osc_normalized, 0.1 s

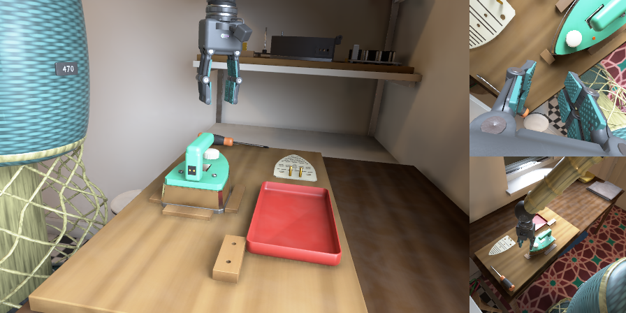R 539 67 187, 0 0 -100, -76 -65 0, 46. Camera 798 -593 280, -29 90 -31, 94 32 5

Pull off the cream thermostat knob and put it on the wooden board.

[0.024, -0.092, -0.003, 0.004, 0.000, -0.173, 0.18]
